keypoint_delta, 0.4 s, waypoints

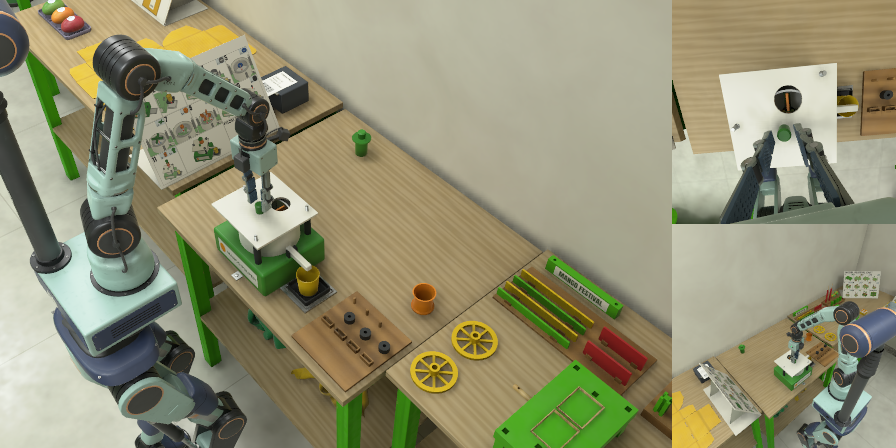R -192 1274 1302, 0 100 1, 76 1 -64, 36. Base. Camera 2264, 0 72 69, 100 0 0

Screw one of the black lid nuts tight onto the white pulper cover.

R540480461495500502505500494 B499500500
